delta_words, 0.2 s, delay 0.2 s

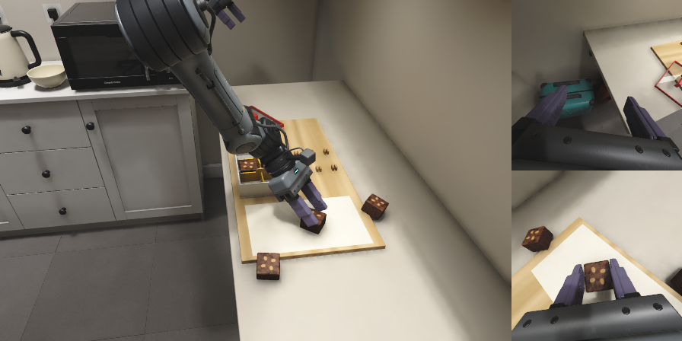R 132 566 588, 58 74 -33, -50 0 -87, 43. L -79 405 1525, 68 68 -26, -36 0 -93, 94. Base. Camera 626, 0 61 80, 100 0 0

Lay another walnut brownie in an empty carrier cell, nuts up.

R left 10 up 49 away 16 ccw 2 close 1 L right 0
